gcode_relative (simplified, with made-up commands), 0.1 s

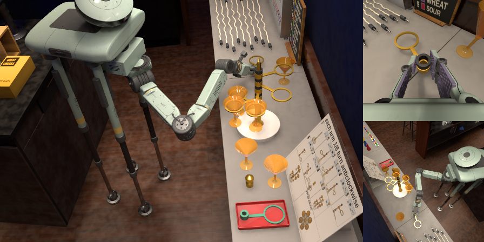R 693 330 919, 34 75 -56, 91 -42 0, 29. Base. Camera 1136 -1261 2209, -36 62 -70, 91 39 -12

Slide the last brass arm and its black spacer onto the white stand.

G91 G1 X0.6 Y0.3 Z1.4 A0.0 B0.0 C0.0 S0.0
